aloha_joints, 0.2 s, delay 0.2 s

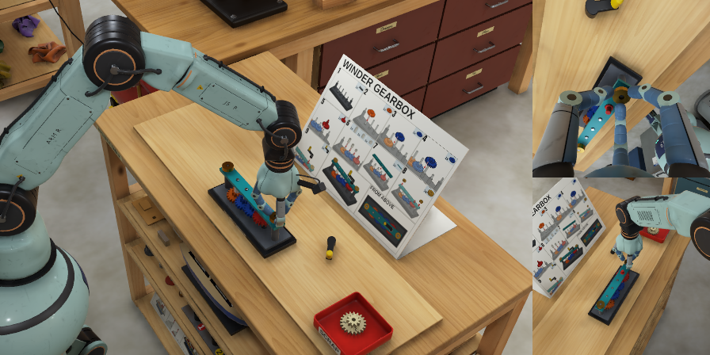R joints 32 28 94 6 52 150, 437 -273 114, 0 1 -100, -100 8 0, 23, tips 0 -20 145, 17 9 145, -17 8 145. Torso joints 279. Base. Camera -289 -1022 1222, 49 53 -69, 75 -66 2
[0.553, 0.489, 1.641, 0.097, 0.903, 2.614, 0.16, 0.000, -0.020, 0.145, 0.017, 0.009, 0.145, -0.017, 0.008, 0.145, 0.279, 0.000, 0.000, 0.000]

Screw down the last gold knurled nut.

[0.548, 0.494, 1.639, 0.089, 0.903, 1.646, 0.25, 0.000, -0.025, 0.147, 0.022, 0.012, 0.147, -0.022, 0.014, 0.147, 0.279, 0.000, 0.000, 0.000]
